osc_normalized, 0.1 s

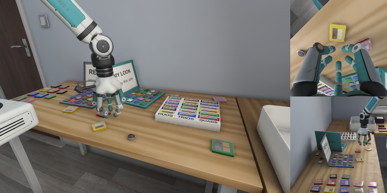R 338 -263 52, 1 1 -100, 100 -3 1, 39, tips 0 -28 146, 26 -9 146, 16 22 146, -16 22 146, -26 -8 147. Base. Camera -115 -586 333, 86 33 -38, 34 -94 -4

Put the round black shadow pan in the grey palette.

[-0.087, -0.148, 0.000, 0.000, 0.001, -0.007, 0.50, 0.000, 0.000, 0.000, 0.000, 0.000, 0.000, 0.000, 0.000, 0.000, 0.000, 0.000, 0.000, 0.000, 0.000, 0.000, 0.000, 0.000, 0.000]
